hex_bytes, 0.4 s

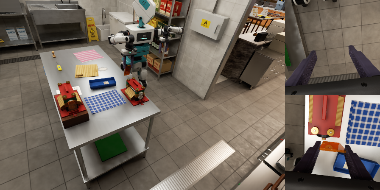R -62 723 1271, -2 100 -3, -86 -3 -51, 59. L 311 739 1727, 0 100 0, 84 0 55, 80. Base. Camera 1005, 6 63 77, 99 -10 0

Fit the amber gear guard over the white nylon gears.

9F26607FD7E67A57A890F8008008008008008005F6800800800
